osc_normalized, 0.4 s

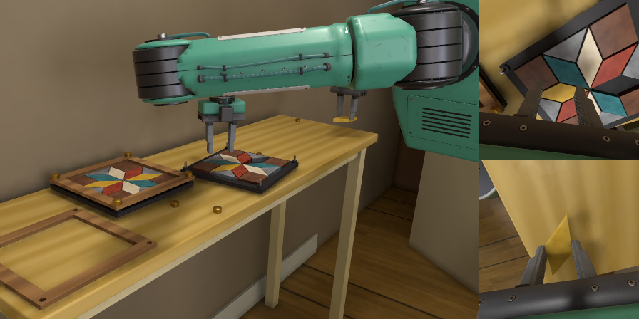R 512 -411 935, 0 0 -100, 100 -6 0, 37. L 571 148 928, 0 0 -100, -48 -88 0, 45. Base. Camera -170 976 1280, 60 -73 -33, -76 -64 4

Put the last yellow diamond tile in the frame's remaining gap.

[0.019, 0.597, 0.007, -0.008, 0.002, 0.085, 0.51, -0.129, 0.482, 0.001, -0.003, 0.003, 0.188, 0.19, 0.000, 0.000, 0.000]
